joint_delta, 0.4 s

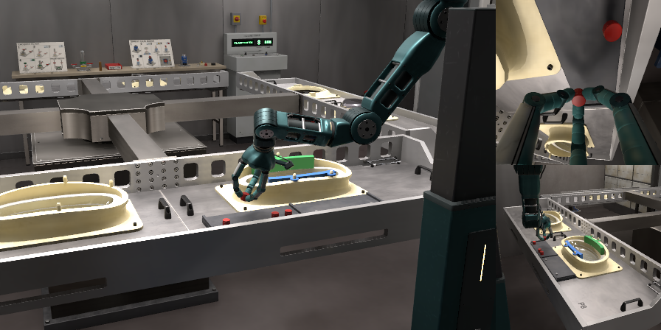R joints -79 29 72 -40 -102 -61, 258 476 984, 14 30 -94, -76 65 9, 13, tips 0 -15 151, 14 8 152, -13 7 152. Torso joints 838. Base. Camera -1135 1013 1523, 89 -35 -29, -36 -93 0

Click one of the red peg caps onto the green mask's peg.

R562475566592460731508t500526483i467481473m533480472 B500500500
